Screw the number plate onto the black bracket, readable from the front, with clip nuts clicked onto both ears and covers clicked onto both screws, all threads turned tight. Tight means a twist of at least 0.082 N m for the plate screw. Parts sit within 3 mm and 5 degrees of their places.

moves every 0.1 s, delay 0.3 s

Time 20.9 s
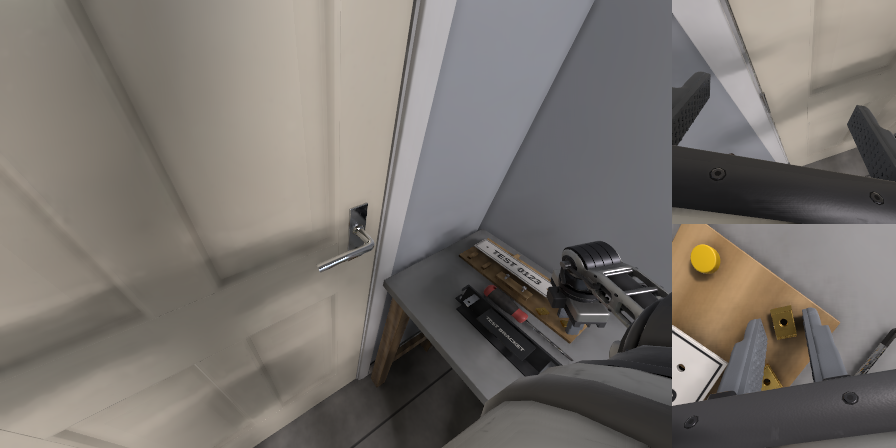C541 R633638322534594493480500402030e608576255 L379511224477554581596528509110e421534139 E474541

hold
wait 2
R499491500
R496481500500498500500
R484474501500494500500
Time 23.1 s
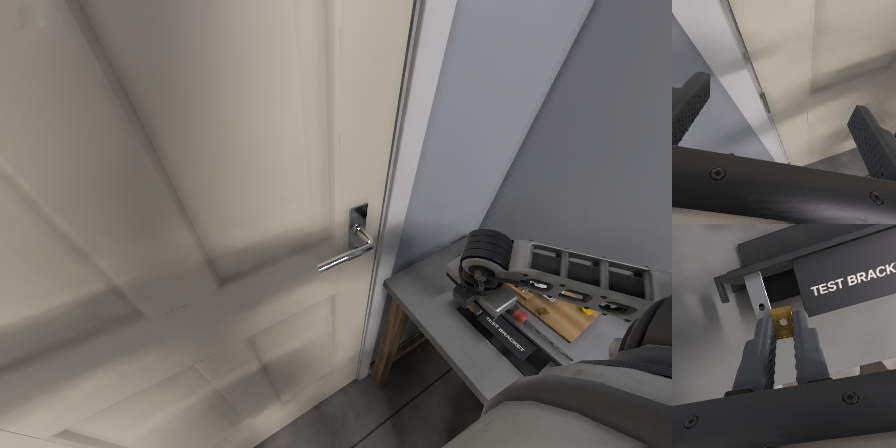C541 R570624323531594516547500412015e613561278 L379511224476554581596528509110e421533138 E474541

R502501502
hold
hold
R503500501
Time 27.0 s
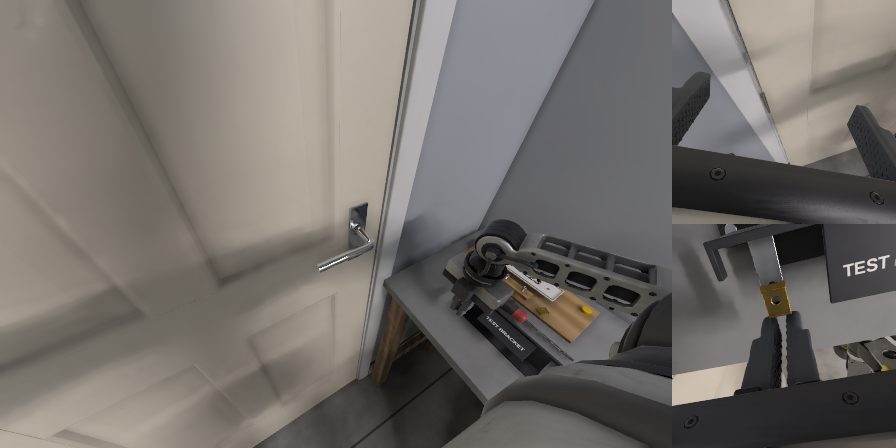C541 R569629325500600500551500414006e616559272 L379511224476554581596528509110e421533139 E474541

R518501511
R518501512
R519501512
L504498503
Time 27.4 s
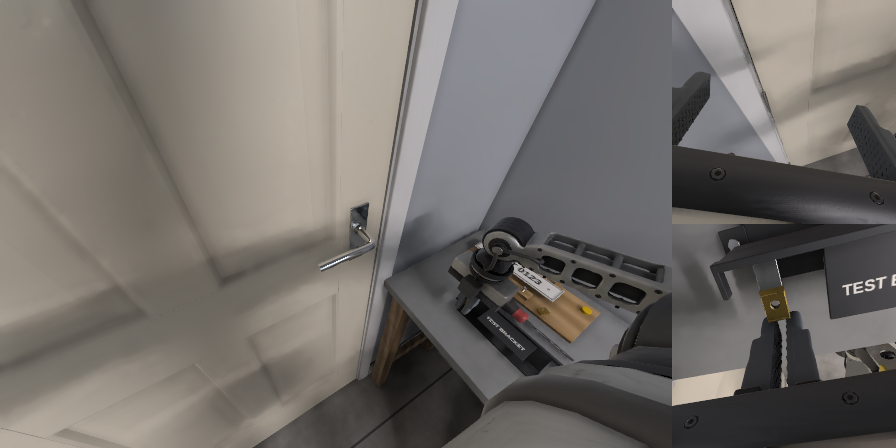C541 R571629326496600498552500414006e617559272 L379511224477554581596528509110e421533139 E474541

hold
R518501511
R512501508
R505500504 L504498501
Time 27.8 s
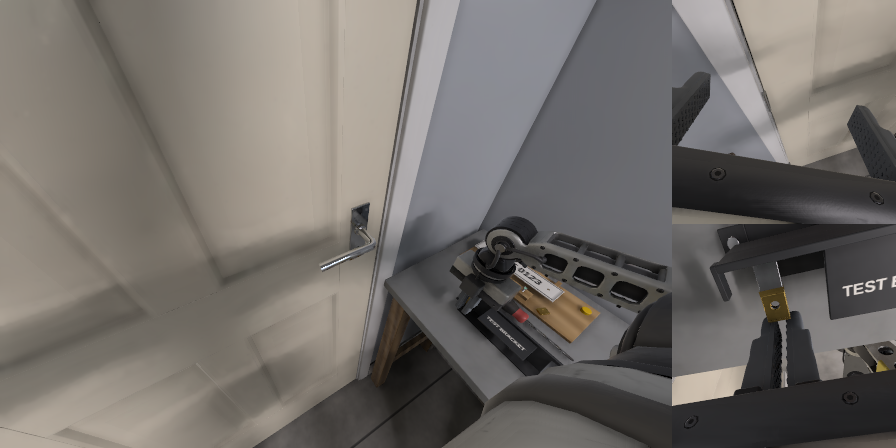C541 R572629326495600498552501414006e617559271 L379511224477554581596528509110e421533139 E474541

R499495500502501495500
R495488497501500497524
R499479497501494499500
R508476498500487500500 L499501499
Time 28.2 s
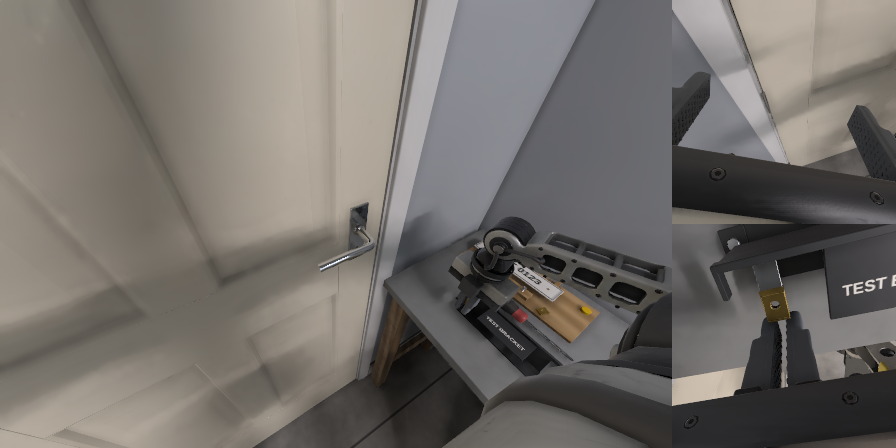C541 R570629326497600499551500414006e616559272 L379511224477554581596528509110e421533139 E474541

R516484500499478501500
R521494501498470502500
R523499501497466502500
R524500502497465501500e501500494
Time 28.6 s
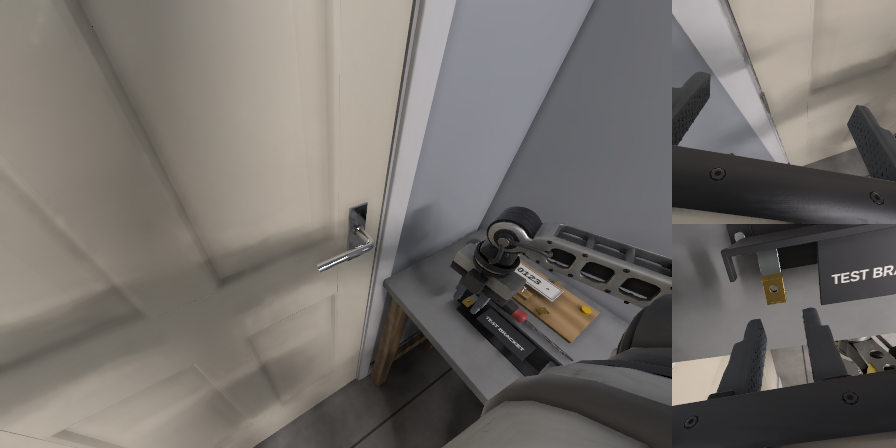C541 R572620325499600499562500422030e618557269 L379511224476554581596528509110e421533139 E474541

R524500502497465501500e500501496
R524500501497465501500e499503497
R525500500497465500500e499502498
R525500501497465500500e501497500
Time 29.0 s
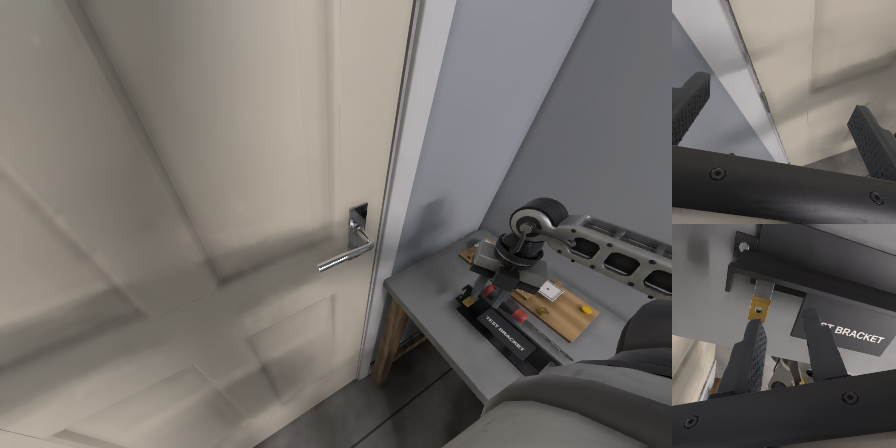C541 R582620326497600494592500461030e618556266 L379511224477554581596528509110e421533139 E474541

R524500501496465500500e502494502
R524500501496465499500e500500501
R525500502497465499500e501498499
R525500502497465499500e500501498
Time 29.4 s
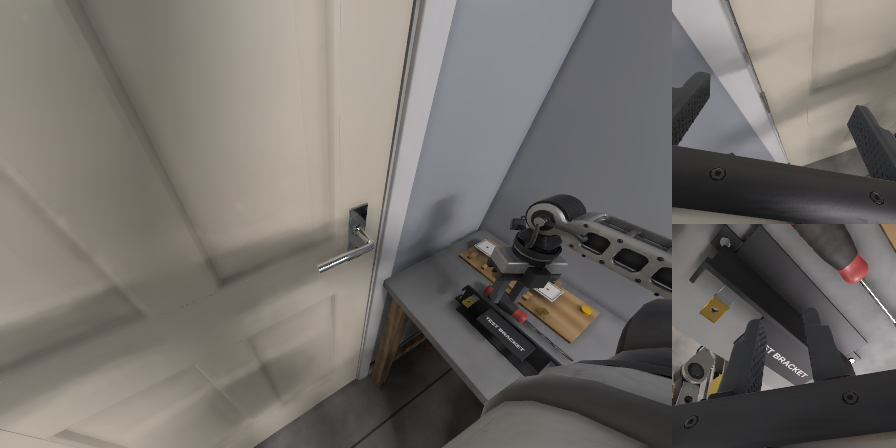C541 R593620326501599489599500513030e618556266 L379511224476554581596528509110e421534138 E474541

R525500502498465498500e500501497
R525500502498466497500e501499496
R526499502498466497500e500502494
R525499503498465497500e498508491
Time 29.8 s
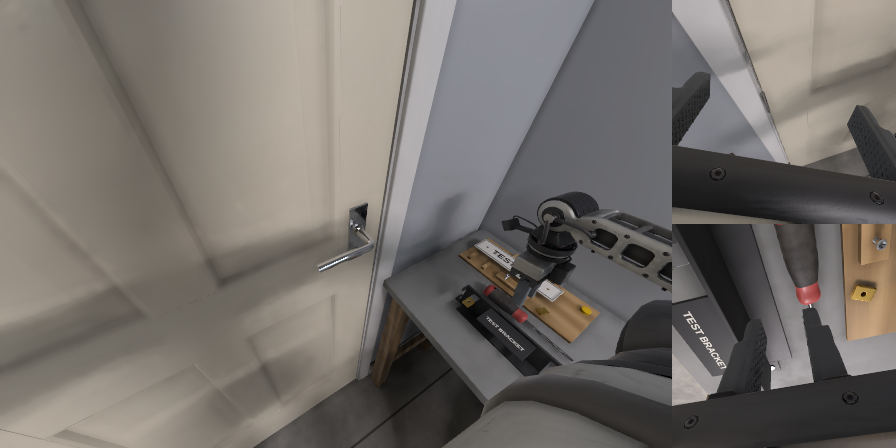C541 R603620327509599487579501561030e618556265 L379511224476554581596528509110e421534138 E474541

R525500504498465497500e498507490
R525501503499465497500e498506489
R523503503499466497500e498507487
R521506503500469497500e496512487
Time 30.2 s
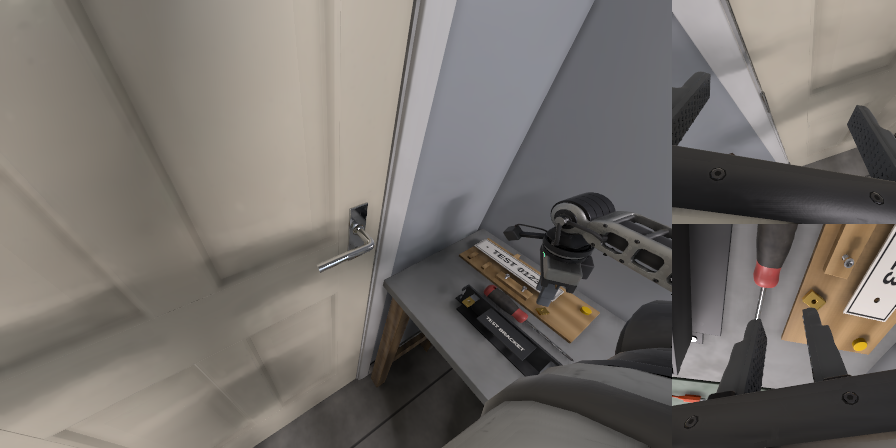C541 R615619328519598492539500592030e618558262 L379511224476554581596528509110e421534139 E474541

R516515503500480498500e495512492
R510524501500492499500
R504526501 L500500501
R501522500
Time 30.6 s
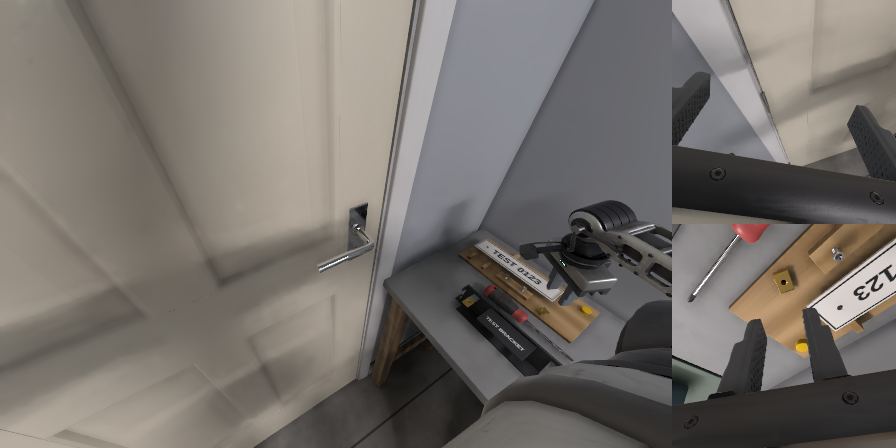C541 R624621330525597502493500600030e617562257 L379511224476554581596528509110e421533139 E474541

R500512500
hold
hold
hold
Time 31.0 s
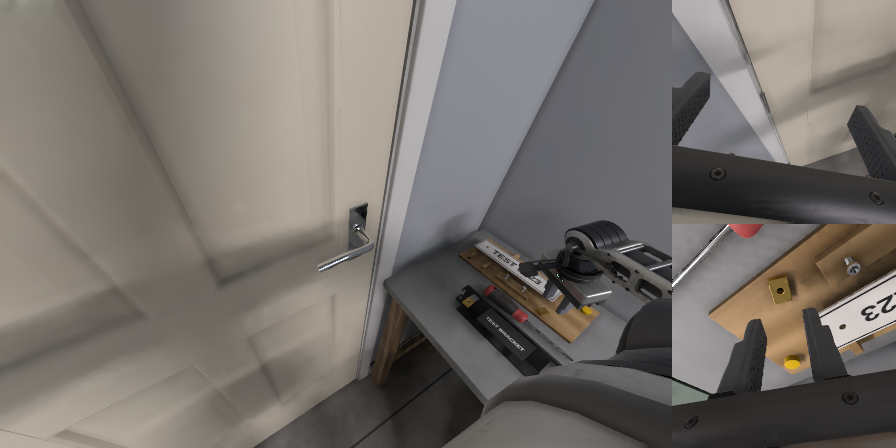C541 R626632330526597503489500599030e616564258 L379511224476554581596528509110e421534138 E474541

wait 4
R501507500500498500496
R502513500
R501515501
R500514501
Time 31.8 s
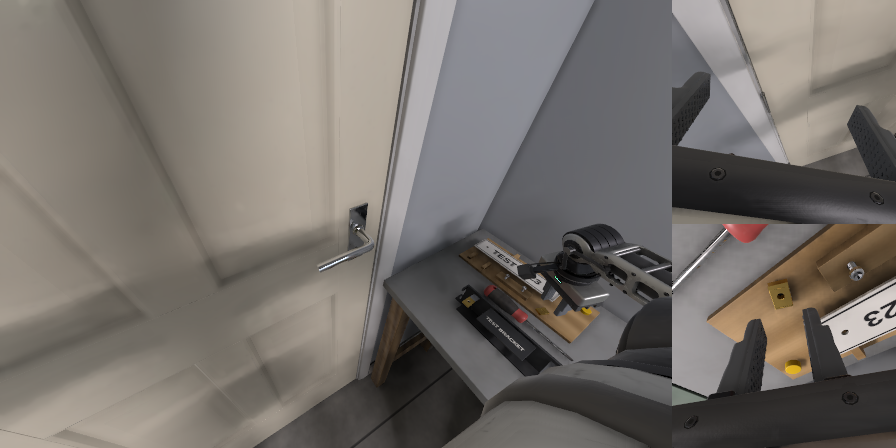C541 R626632330525597503489500599030e616564258 L379511224476554581596528509110e421534139 E474541

R500508500
hold
R500501500500499500500
R500501500500499500474
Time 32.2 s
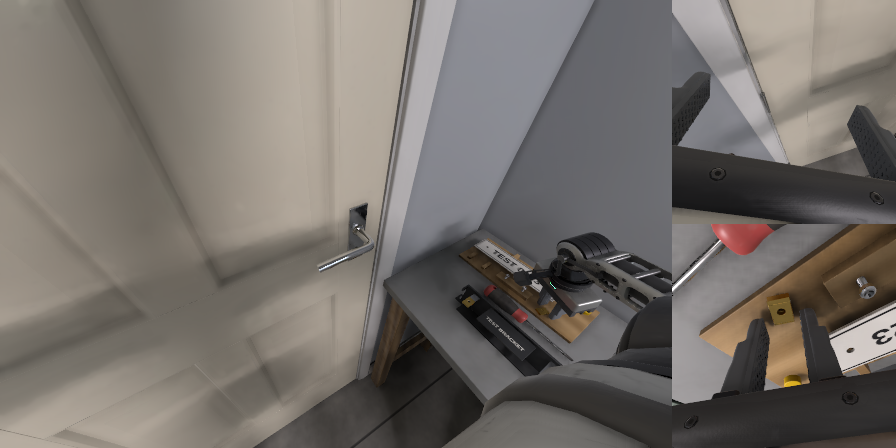C541 R626638330525597503488500599026e615565259 L379511224476554581596528509110e421534139 E474541

hold
hold
hold
hold
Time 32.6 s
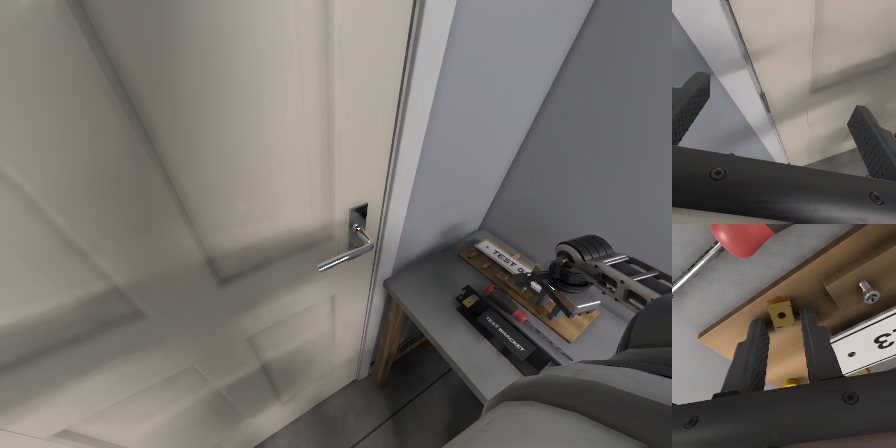C541 R626638330525597504487500599015e615565259 L379511224477554581596528509110e421534139 E474541

hold
R500493500
R499484498500503500500
R495481493500513500500
R489483487500524500500
R486484483500530500500e495510495
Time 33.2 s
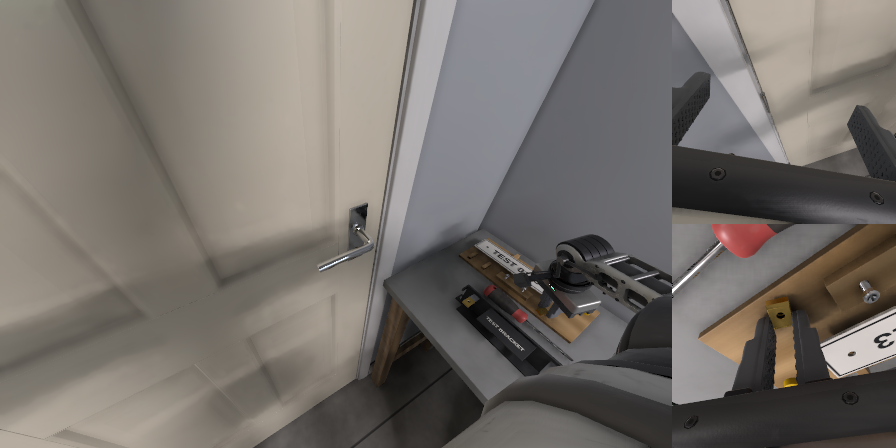C541 R626636330525597503487500599015e616564258 L379511224476554581596528509110e421534138 E474541

R485483482500533500500e493513495
R485483481499535500500
R484483481499535500500e497504497
R484484481500534500500e501498496
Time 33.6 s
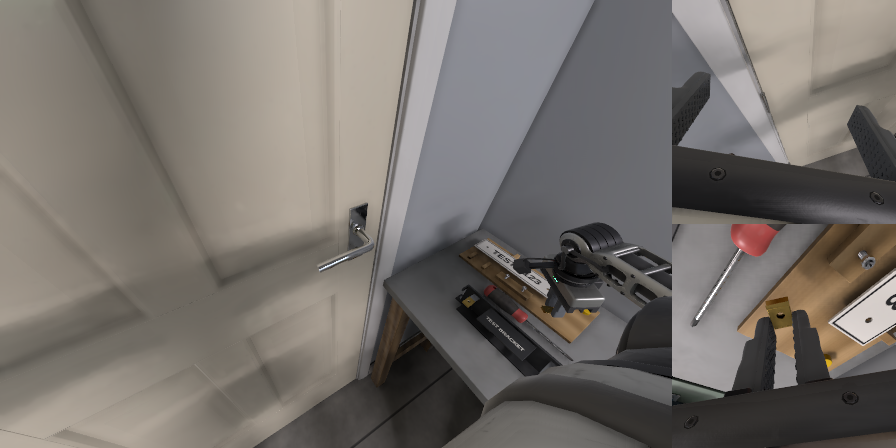C541 R622628324525597494524500597015e614568255 L379511224476554581596528509110e421533139 E474541

R483485480500534500500e503494495
R482486480500535500500e504493494
R482488480500535500500e502495492
R481492479499535500500e501496489
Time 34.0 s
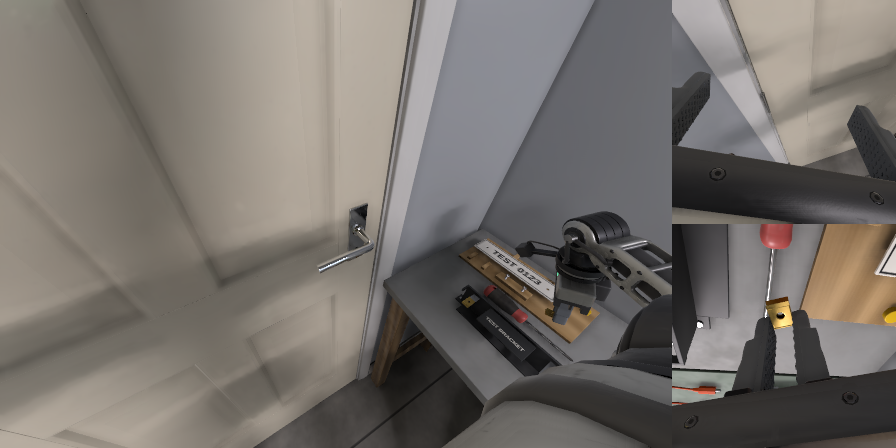C541 R615621316519597483569500573015e614568253 L379511224476554581596528509110e421534138 E474541

R479495479500535500500e500496486
R479499479500534500500e498500483
R479503479500534500500e492509480
R480507480500535500500e490509478
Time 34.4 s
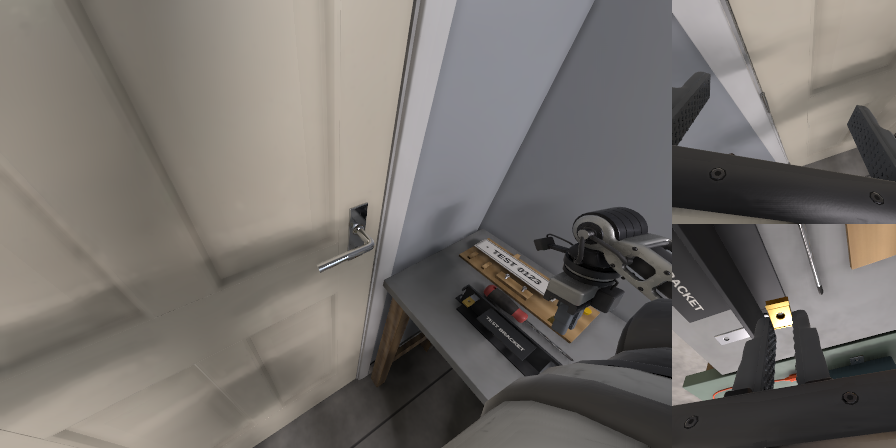C541 R607616307508597475596500528015e614566248 L379511224476554581596528509110e421534139 E474541

R480510481500535500500e490505477
R481512481500535501500
R482513482500534500500
R482513484500534500500
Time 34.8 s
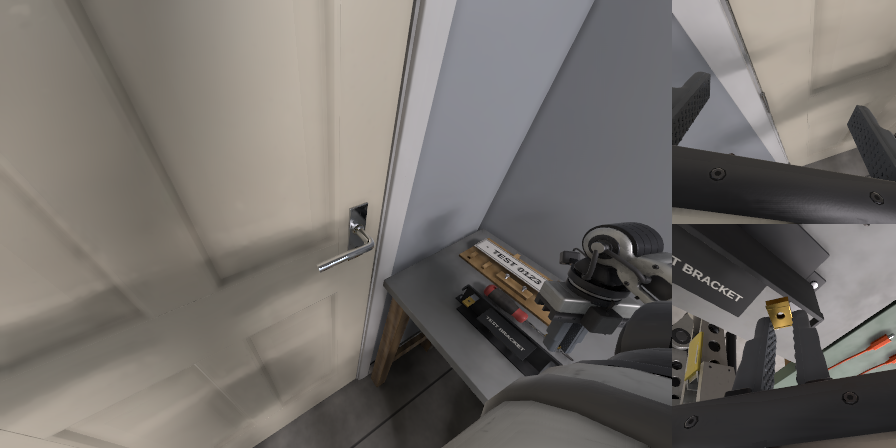C541 R598618298494597475597500477015e611569239 L379511224477554581596528509110e421533139 E474541

R483512484500533500500
R486511486500528500500
R489509490500522500500
R498506496500513500500
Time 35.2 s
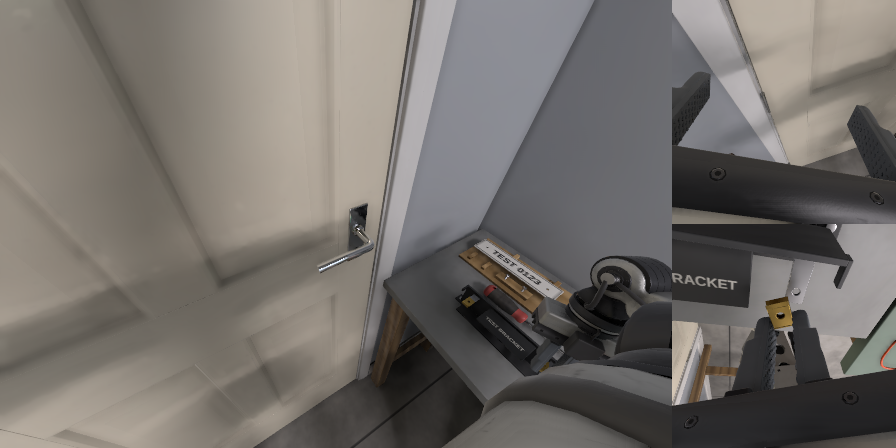C541 R590624290482597481573500431015e601575227 L379511224476554581596528509110e421534138 E474541

R505502502500505500500
R506501503
hold
hold
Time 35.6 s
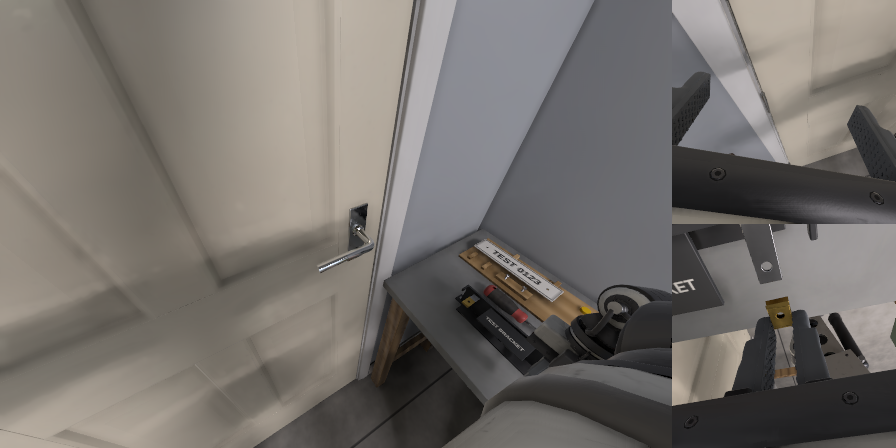C541 R587627286478597487551500414015e596578222 L379511224476554581596528509110e421534139 E474541

hold
R502500502
R505500503
R506500504
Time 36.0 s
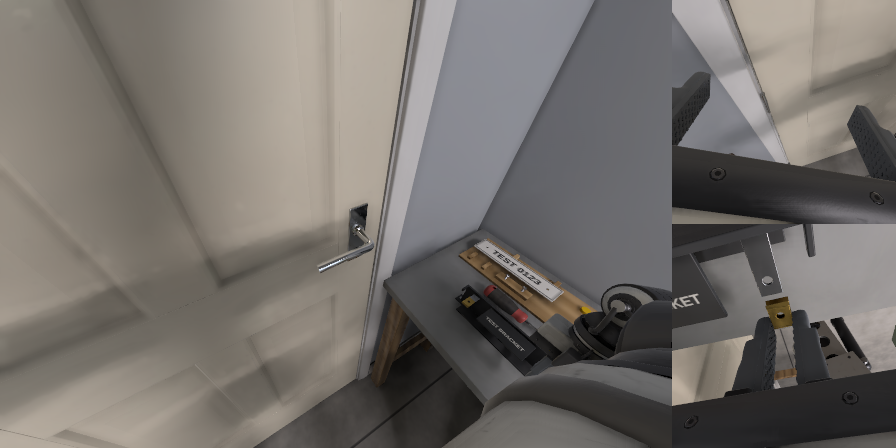C541 R588627287478597487551500414015e596578222 L379511224476554581596528509110e421534139 E474541

R507500504
R507500504
R506500504
R504500502
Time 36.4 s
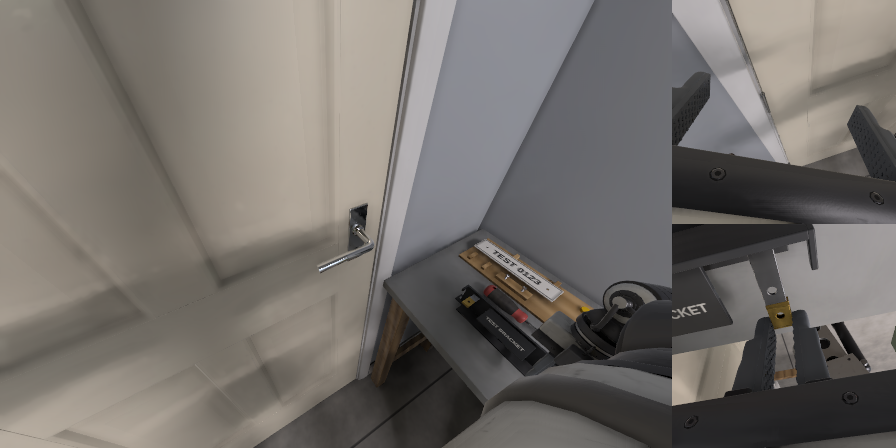C541 R590627289478597487551500414015e597578224 L379511224476554581596528509110e421534139 E474541

hold
hold
R500500500500500500510
R500500500500500500509
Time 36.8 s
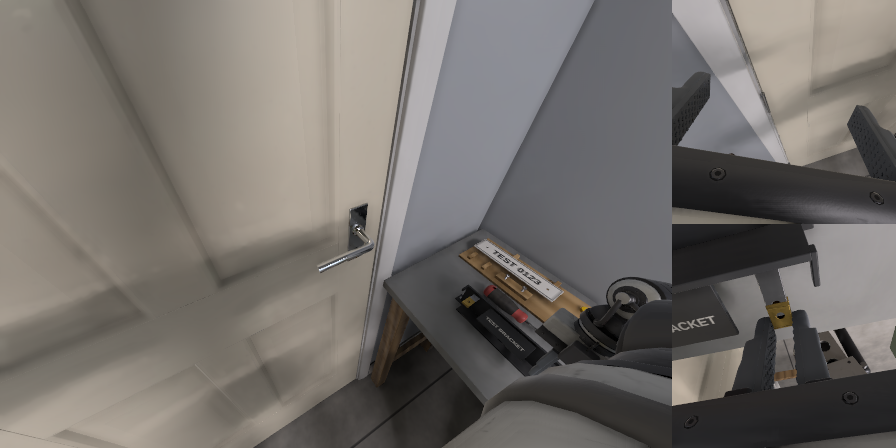C541 R592627290478597487551500414015e598577225 L379511224476554581596528509110e421534138 E474541

hold
R499500500501500498500
R498501499502500496500
R496503497504500493500
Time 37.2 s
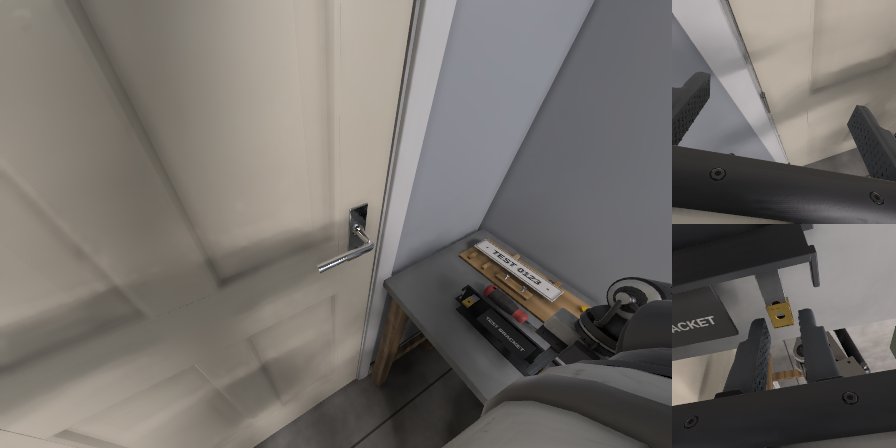C541 R592627290478597487551500414024e598577225 L379511224476554581596528509110e421534138 E474541

R495503497505500491500
R495503497506500490500
R496503497506500490500
R496502498505500492500
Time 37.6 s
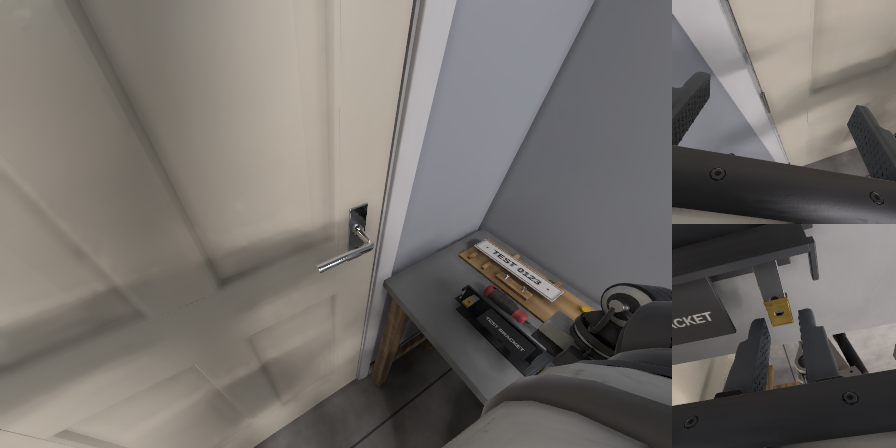C541 R591628289487599492551500414024e596577221 L379511224476554581596528509110e421534139 E474541

R497501499503500495500
R499501499501500497500
hold
hold
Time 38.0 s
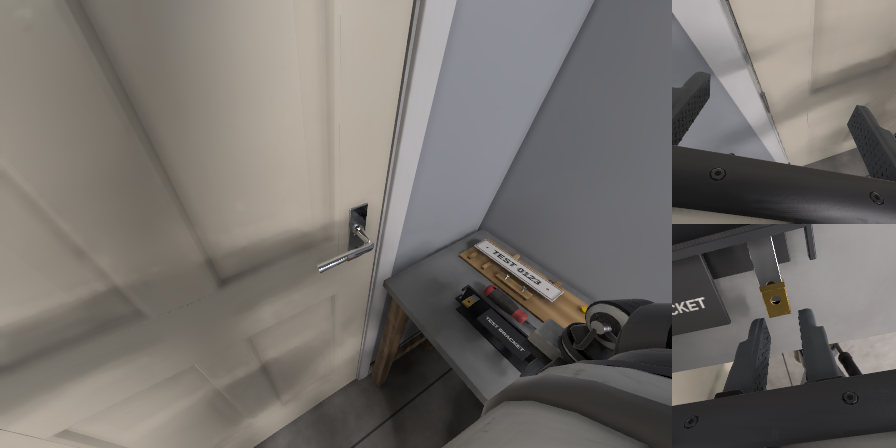C541 R589629288499600500551500414024e592576216 L379511224476554581596528509110e421534139 E474541

R500500500500500501484
hold
R500500500500500500500
hold
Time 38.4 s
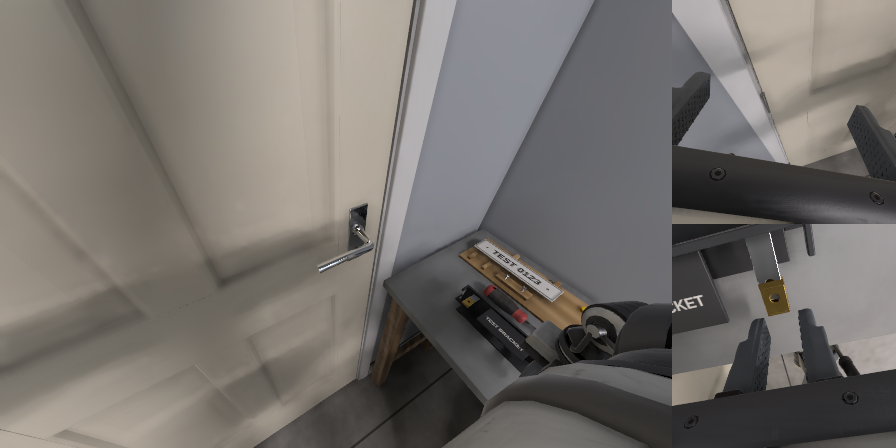C541 R589629288500600500551500414012e592576216 L379511224476554581596528509110e421534138 E474541

R500500501
R505500503
R510500505
R512500507
R512500507
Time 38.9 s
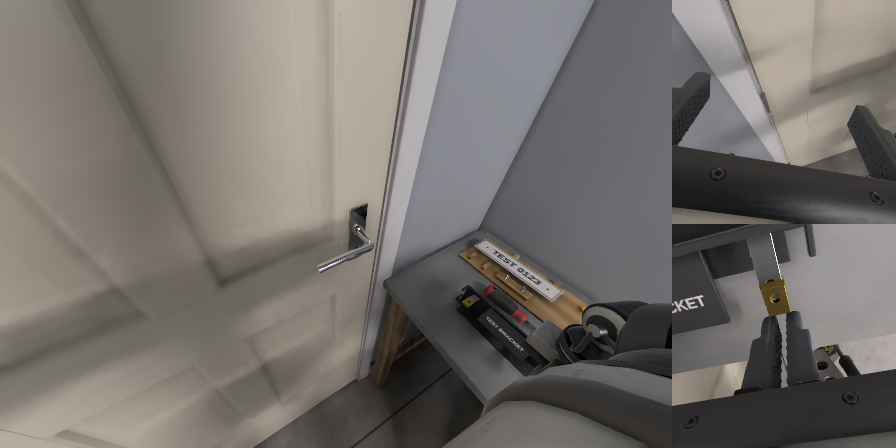C541 R590629288500600500551500414006e593576216 L379511224476554581596528509110e421534139 E474541

R515500509
R518500511
R519500512
hold
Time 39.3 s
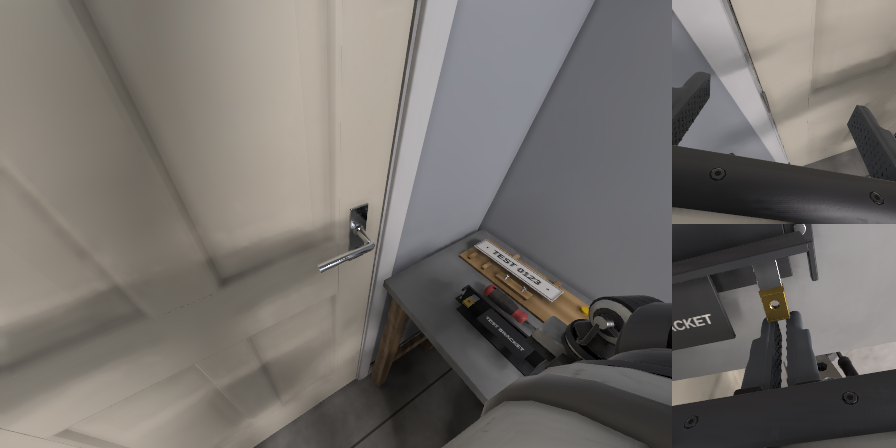C541 R593629290497600498552500414006e595576219 L379512224477554581596528509110e421534139 E474541

L505498503
hold
R518500511
R512500508 L503498502
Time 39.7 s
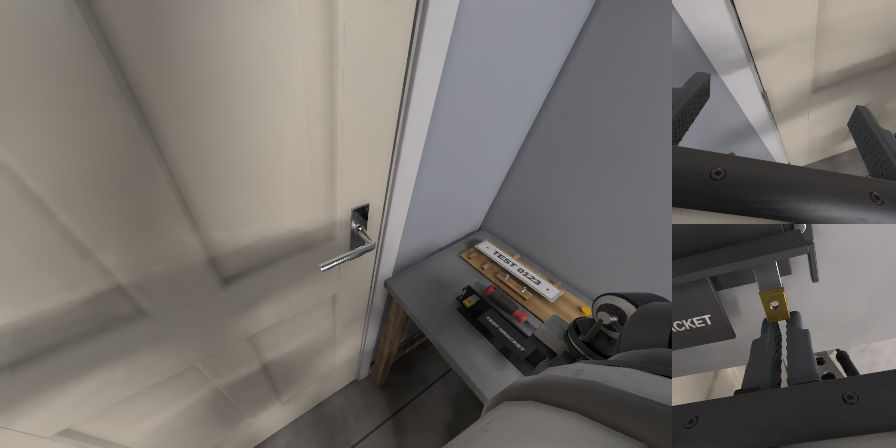C541 R593629290495600496552500414006e596577221 L379512224477554581596528509110e422534139 E474541

R505499504
R499494500
R495487499503499496540
R499479507503495496540
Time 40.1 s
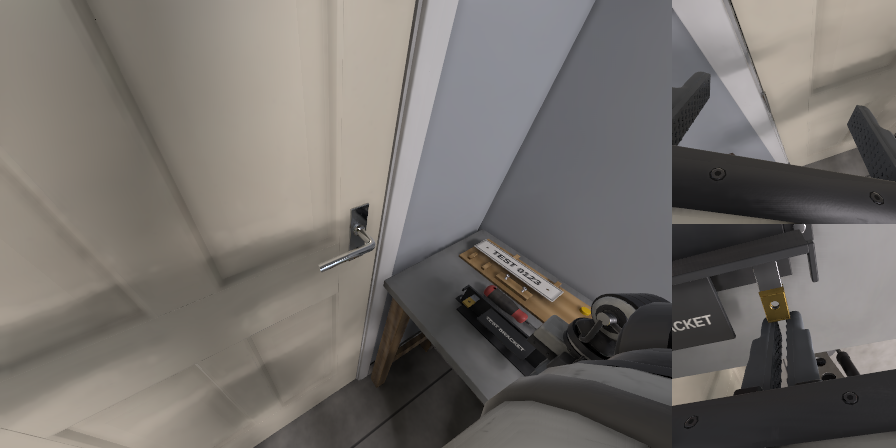C541 R592629290497600498551500414006e595576219 L379511224477554581596528509110e421534139 E474541

R507475518504489495539
R517483533506480492500 L500500500
R523494545509473490500
R524500550511470490500e513502523
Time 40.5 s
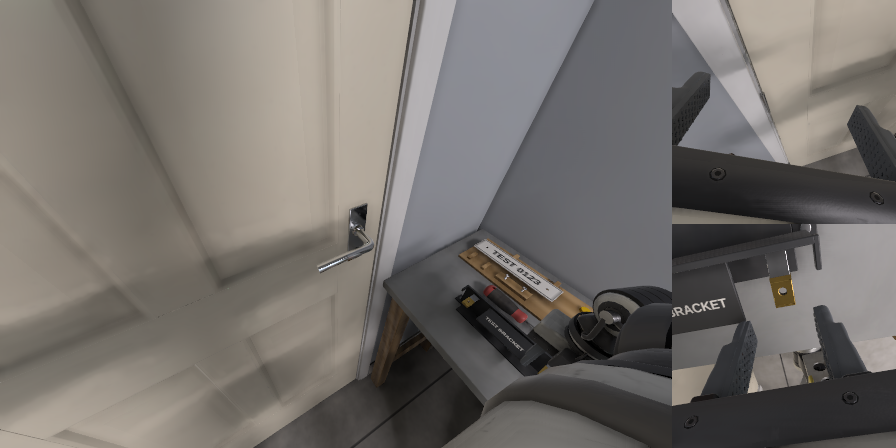C541 R592621293503600503558500419048e597575220 L379511224477554581596528509110e421534139 E474541

R524500551513469491500e505507519
R524499551514469492500e506502516
R523498551515469493500
R522499551516469496500 L501500500
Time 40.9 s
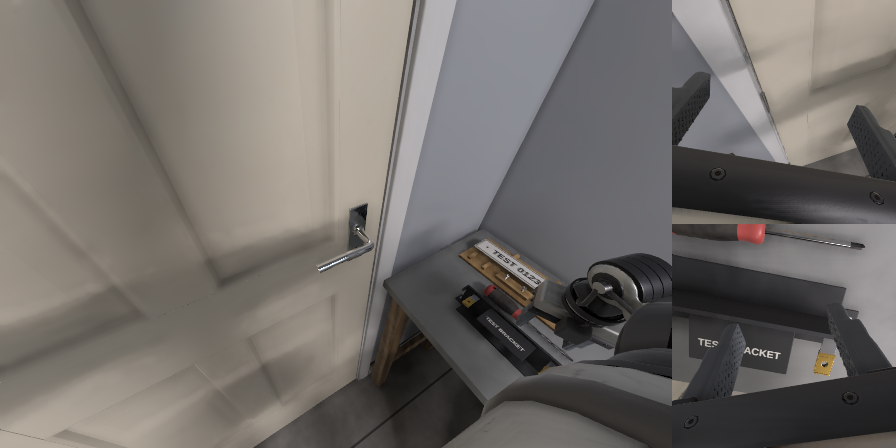C541 R602619314512597522587500451066e604574230 L379511224476554581596528509110e421534138 E474541

R521499550516469498500
R520498549516469500500
R519498549516469501500
R518498548516470503500
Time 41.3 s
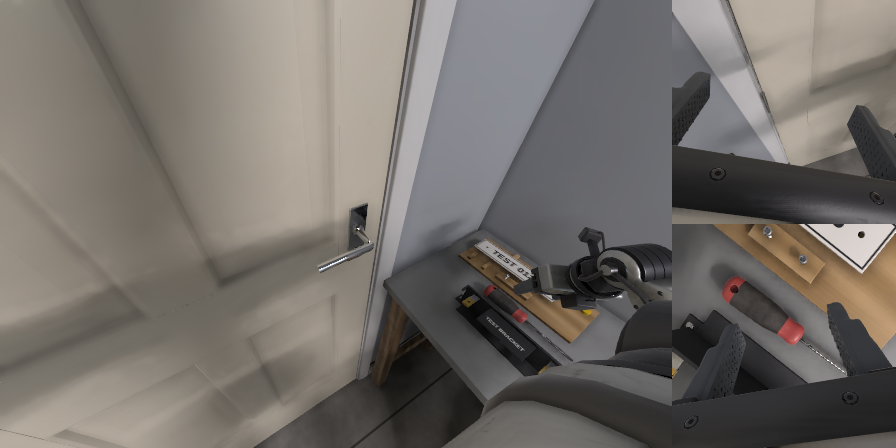C541 R611619336502589546600500495066e608572238 L379511224477554581596528509110e421534138 E474541

R517499545515472504500
R514506536512479504500
R510515525508486503500
R505521512504492501500
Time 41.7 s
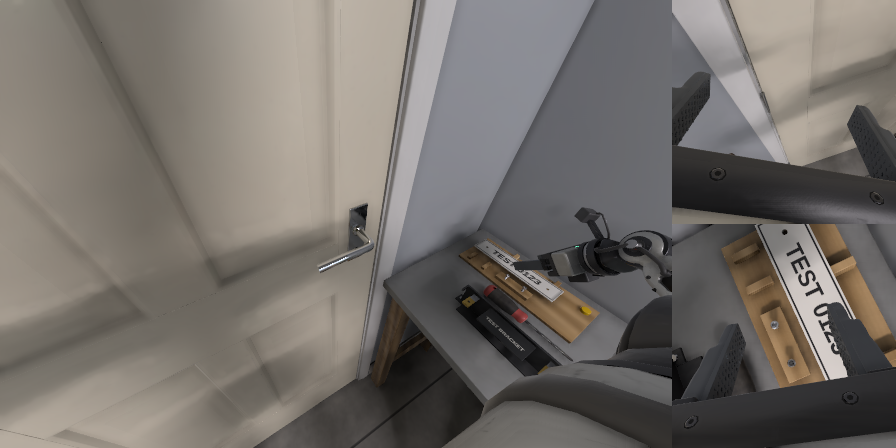C541 R619618356474576560592501539066e612571255 L379511224477554581596528509110e421534138 E474541

R501520503
R500513500
hold
hold
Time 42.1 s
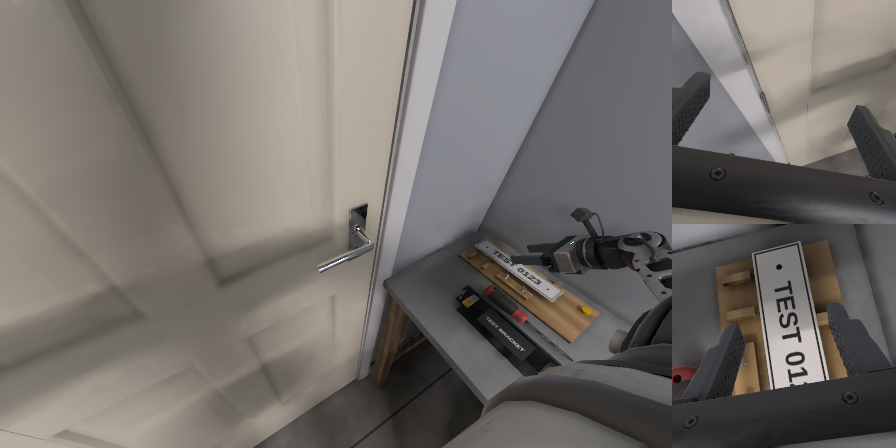C541 R622626363463571561585500552066e609574267 L379511224477554581596528509110e421534138 E474541

hold
R500507499
R500514499
R500516500
R500513501
